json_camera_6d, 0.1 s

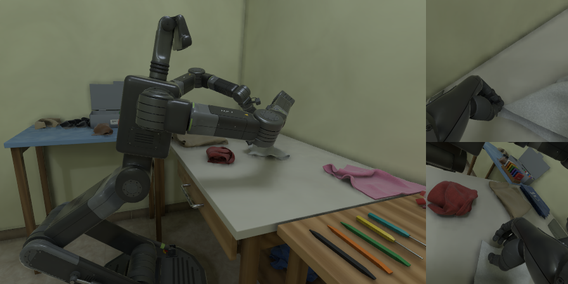R 185 5 1086, -5 96 27, -83 -19 53, 27, tips 15 26 125, 21 67 125, 4 68 125, -12 68 122, -27 70 109. L 230 -57 1283, -3 97 26, -84 11 -53, 0, tips 14 -45 123, 21 -49 125, 4 -48 125, -13 -47 122, -28 -49 110. Base. Camera 1139, 4 -96 -26
{"right": {"position": [0.185, 0.005, 1.086], "rotation": [-0.563, 0.196, -0.803, -0.825, -0.188, 0.532], "gripper": 0.027, "thumb": [0.015, 0.026, 0.125], "index": [0.021, 0.067, 0.125], "middle": [0.004, 0.068, 0.125], "ring": [-0.012, 0.068, 0.122], "little": [-0.027, 0.070, 0.109]}, "left": {"position": [0.230, -0.057, 1.283], "rotation": [0.542, 0.235, -0.807, -0.840, 0.114, -0.531], "gripper": 0.000, "thumb": [0.014, -0.045, 0.123], "index": [0.021, -0.049, 0.125], "middle": [0.004, -0.048, 0.125], "ring": [-0.013, -0.047, 0.122], "little": [-0.028, -0.049, 0.110]}, "base": [0.000, 0.000, 0.000]}

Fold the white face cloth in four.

{"right": {"position": [0.185, 0.012, 1.088], "rotation": [-0.547, 0.201, -0.813, -0.836, -0.189, 0.516], "gripper": 0.027, "thumb": [0.015, 0.025, 0.125], "index": [0.021, 0.067, 0.125], "middle": [0.004, 0.067, 0.125], "ring": [-0.012, 0.069, 0.122], "little": [-0.027, 0.071, 0.109]}, "left": {"position": [0.230, -0.056, 1.283], "rotation": [0.540, 0.235, -0.808, -0.841, 0.114, -0.529], "gripper": 0.000, "thumb": [0.019, -0.073, 0.108], "index": [0.019, -0.031, 0.117], "middle": [0.005, -0.040, 0.120], "ring": [-0.013, -0.047, 0.122], "little": [-0.027, -0.049, 0.110]}, "base": [0.000, 0.000, 0.000]}
